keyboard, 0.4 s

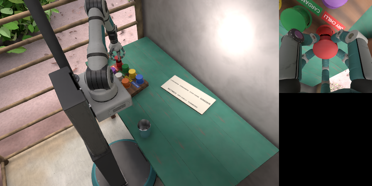R -261 993 1234, 0 100 0, -37 0 93, 49, tips 0 -33 146, 31 -10 146, 19 26 146, -19 26 146, -31 -10 146. Base. Camera 1123, -6 76 65, 100 9 0

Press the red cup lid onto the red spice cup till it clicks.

> d1 f16 w1 x15
